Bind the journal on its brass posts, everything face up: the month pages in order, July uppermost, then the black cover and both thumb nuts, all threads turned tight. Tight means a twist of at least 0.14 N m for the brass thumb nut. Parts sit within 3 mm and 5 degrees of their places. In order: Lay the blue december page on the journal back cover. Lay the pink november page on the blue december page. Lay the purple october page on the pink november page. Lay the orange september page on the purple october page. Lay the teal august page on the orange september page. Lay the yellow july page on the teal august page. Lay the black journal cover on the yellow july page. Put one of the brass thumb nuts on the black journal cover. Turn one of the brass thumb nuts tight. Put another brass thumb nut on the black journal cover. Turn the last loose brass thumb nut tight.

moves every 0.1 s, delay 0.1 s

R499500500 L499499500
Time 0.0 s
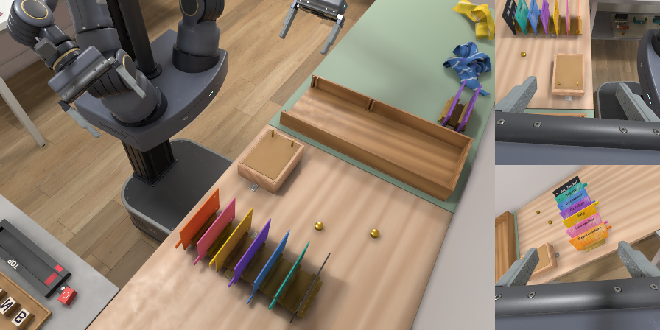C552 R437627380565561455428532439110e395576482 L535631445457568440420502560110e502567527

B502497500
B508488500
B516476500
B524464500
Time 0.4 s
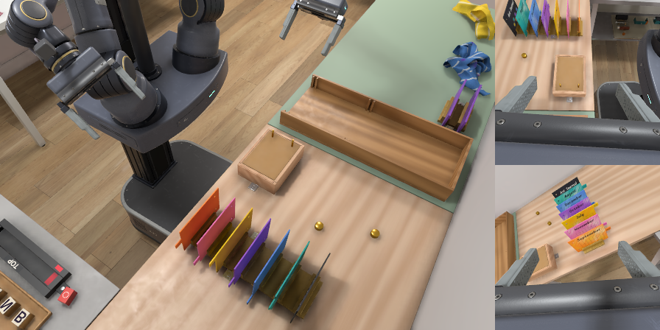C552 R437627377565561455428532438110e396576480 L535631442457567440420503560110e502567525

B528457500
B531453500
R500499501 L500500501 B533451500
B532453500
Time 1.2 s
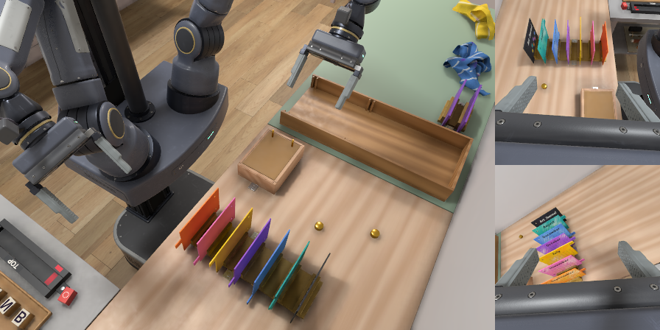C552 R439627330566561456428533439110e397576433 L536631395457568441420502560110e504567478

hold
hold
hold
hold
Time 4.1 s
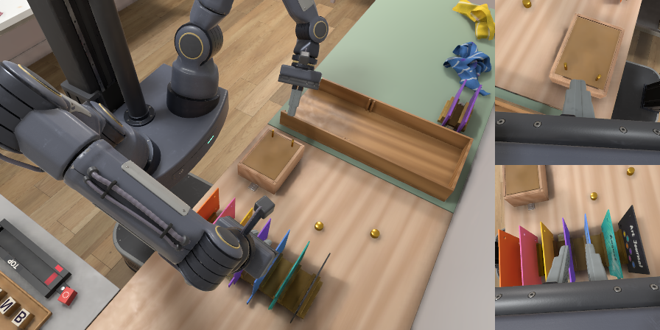C552 R509662328532581549580505440022e429577332 L532679431479577439405500532000e504569485

R511518499
R507512500
R503505500
hold
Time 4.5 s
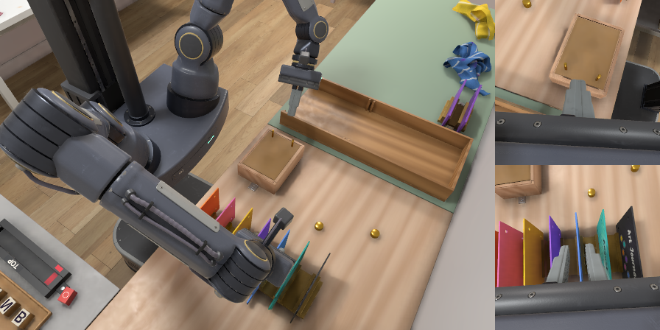C552 R515670328529582550583505444022e437583328 L532679431479577439405500532000e504569485

R499499500
hold
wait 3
R498498501 L499499501
hold
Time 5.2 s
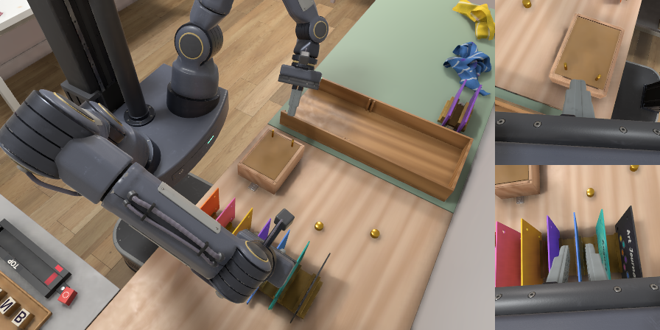C552 R515671328529582550583505444022e437583328 L532679431479577439405500532000e504569485

hold
hold
R499505501 L499502500
R498510501 L499505500
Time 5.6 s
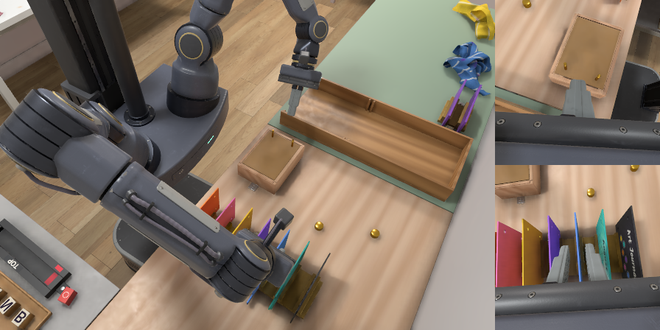C552 R515671328529582550583505444022e437583328 L532679432479577439405500532000e504569485

R497517501 L498510501
R497523501 L498512501
R497525501 L498510501
R497525501 L498507501
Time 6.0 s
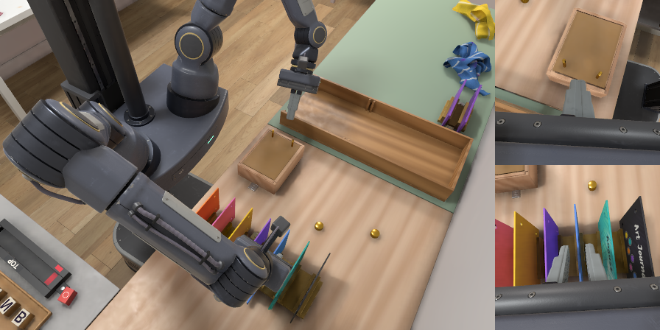C552 R514679328529582550583505444022e439585326 L531683432479577439405500532000e507570485

R498523501
R499521501 L499500500
R498516501
R498510501
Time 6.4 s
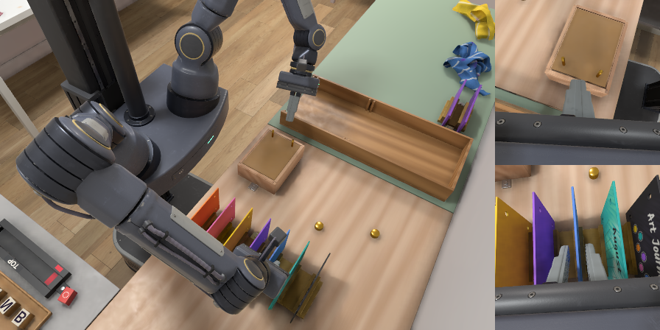C552 R514689328529582550583505444022e441590323 L531684432479577439405500532000e509571484

R499504501
hold
hold
R499499500499499500478
hold
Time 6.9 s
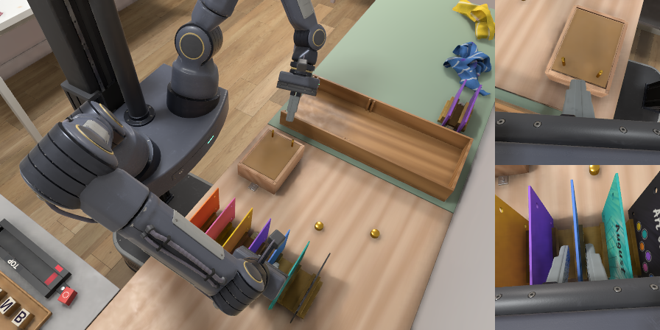C552 R513691328529582550583505444022e442591322 L531684432479577439405500532000e509571484

R500499500500500500500
hold
R499499501
hold
